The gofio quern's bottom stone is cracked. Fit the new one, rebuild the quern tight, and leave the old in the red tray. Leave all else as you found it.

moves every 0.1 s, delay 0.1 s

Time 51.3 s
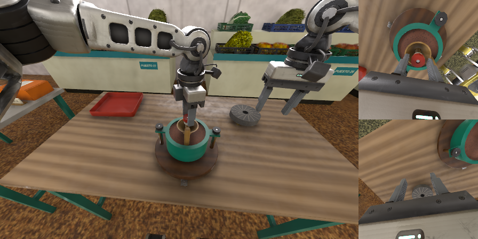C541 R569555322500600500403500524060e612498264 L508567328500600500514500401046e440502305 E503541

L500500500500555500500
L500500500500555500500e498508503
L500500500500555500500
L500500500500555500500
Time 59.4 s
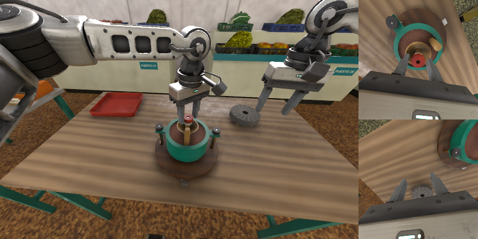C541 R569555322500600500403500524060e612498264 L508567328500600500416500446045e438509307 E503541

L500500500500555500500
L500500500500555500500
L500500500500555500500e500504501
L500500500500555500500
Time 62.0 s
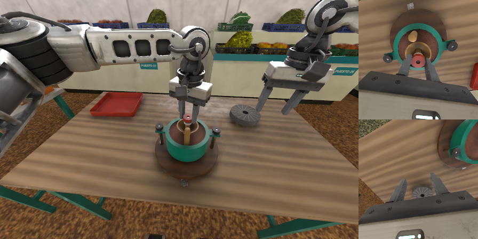C541 R569555322500600500403500524060e612498264 L508567328500600500409500543034e438513308 E503541

L500499500500448500500
L500499500500448500500e501490497
L500499500500448500500
L500499500500448500500
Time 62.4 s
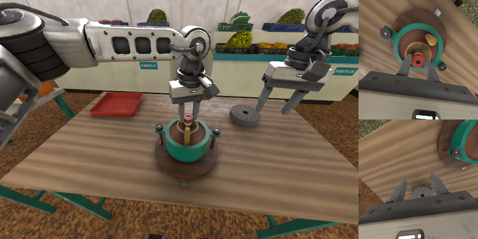C541 R569555322500600500403500524060e612498264 L508567328500600500406500466034e438510307 E503541

L500499500500448500500
L500498500500447500500
L500498500500447500500e502488496
L500498499500448500500
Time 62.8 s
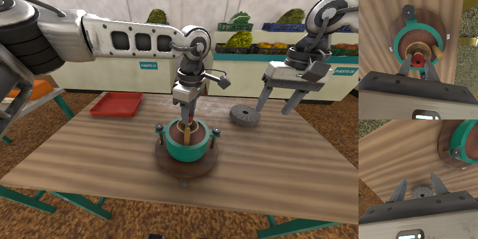C541 R569555322500600500403500524060e612498264 L508567328500600500457500410034e439507306 E503541

L500498499500448500500
L500498499500448500500
L500498499500448500500e503489495
L500498499500448500500
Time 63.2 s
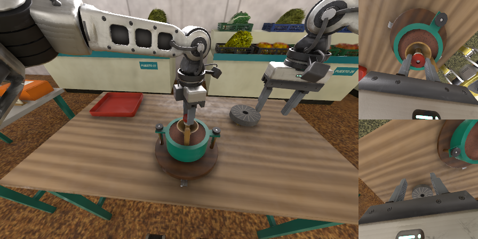C541 R569555322500600500403500524060e612498264 L508567328500600500533500406034e440502305 E503541

L500498499500448500500
L500498499500448500500e504487493
L500498499500448500500
L500498499500448500500
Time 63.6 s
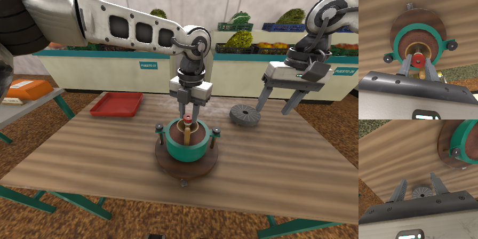C541 R569555322500600500403500524060e612498264 L508567328500600500590500456034e442497302 E503541

L500497499500448500500
L500497499500448500500
L500497499500448500500e508485491
L500497499500448500500
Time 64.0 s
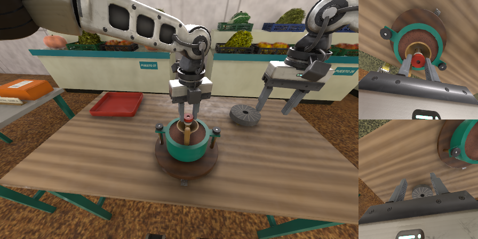C541 R569555322500600500403500524060e612498264 L508567328500600500595500532034e444492300 E503541

L500497499500448500500
L500497499500448500500
L501497499500448500500
L501497499500452500500
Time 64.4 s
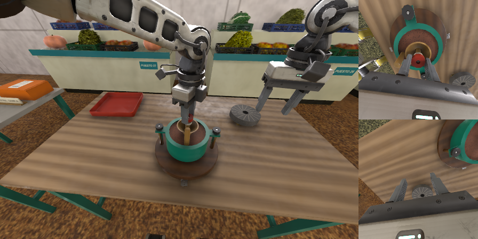C541 R569555322500600500403500524060e612498264 L507567328500600500544500590034e448487296 E503541

L501497499500470500500
L501497499500489500500
hold
hold
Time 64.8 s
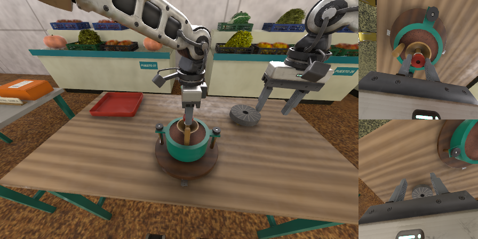C541 R569555322500600500403500524060e612498264 L508567328500600500499500600034e451484293 E503541

L501497499500500500512
hold
hold
hold
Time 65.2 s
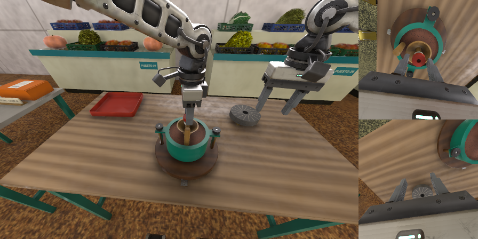C541 R569555322500600500403500524060e612498264 L508566328500600500498500600046e451484293 E503541

L499501501500505500500
L499500500500524500500
L499500500500544500500
L500501500500554500500
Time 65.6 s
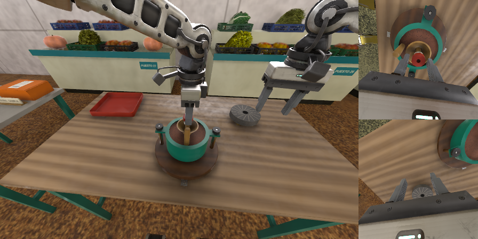C541 R569555322500600500403500524060e612498264 L508566328500600500514500599046e449485294 E503541

L500501500500555500500
L500500500500555500500
L500500500500556500500e493511507
L500501500500556500500
